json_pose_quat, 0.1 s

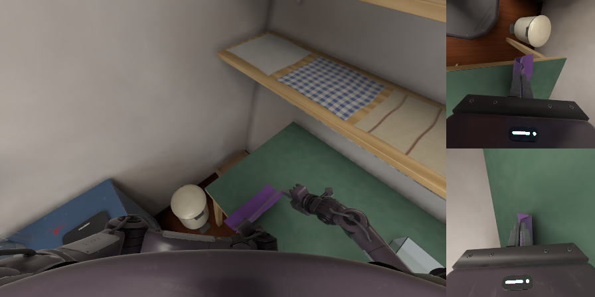R 420 -271 81, 60 35 -72, -54 -48 -69, 3. L 269 -77 83, 42 18 -89, 69 58 44, 2. Base. Head 0 54. Camera 125 -2 822, 58 0 -81, 0 -100 0
{"right": {"position": [0.420, -0.271, 0.081], "rotation": [0.312, -0.835, 0.403, -0.209], "gripper": 0.003}, "left": {"position": [0.269, -0.077, 0.083], "rotation": [0.152, 0.422, 0.876, 0.177], "gripper": 0.002}, "base": [0.000, 0.000, 0.000], "head": [0.002, 0.950]}

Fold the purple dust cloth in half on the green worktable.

{"right": {"position": [0.397, -0.291, 0.055], "rotation": [0.246, -0.862, 0.415, -0.153], "gripper": 0.005}, "left": {"position": [0.245, -0.098, 0.055], "rotation": [0.125, 0.424, 0.881, 0.171], "gripper": 0.004}, "head": [0.004, 0.951]}
